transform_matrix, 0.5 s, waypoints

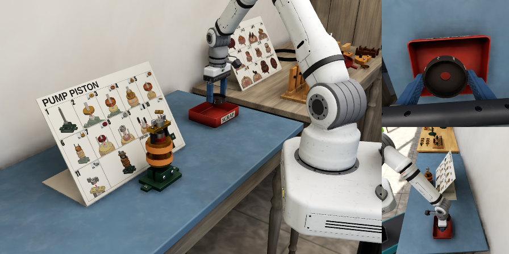R 401 -442 86, 0 0 -100, 47 88 0, 74. Base. Camera 260 999 647, 15 -89 -43, -99 -17 0
matrix: -0.881 0.474 0.001 0.401 0.474 0.881 -0.003 -0.442 -0.002 -0.002 -1.000 0.086; gripper: 0.074
base: 0.000 0.000 0.000

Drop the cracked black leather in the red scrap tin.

matrix: -0.880 0.475 0.001 0.407 0.475 0.880 -0.002 -0.435 -0.002 -0.001 -1.000 0.043; gripper: 0.063
base: -0.001 0.000 -0.001
